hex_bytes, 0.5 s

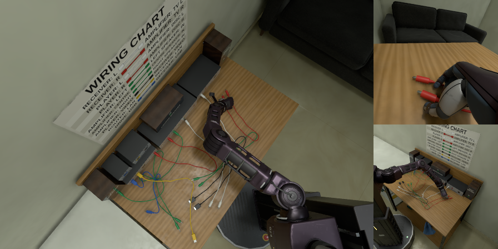R 206 1228 455, -10 87 49, 98 0 21, 19, tips 12 18 104, 12 63 105, 6 36 62, -8 34 56, -18 33 50. Base. Camera 1240, 0 97 24, 100 0 0

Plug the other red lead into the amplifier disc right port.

8037F3800800800800DCC80D84B8018017B1804800800800800800800800800800800800800
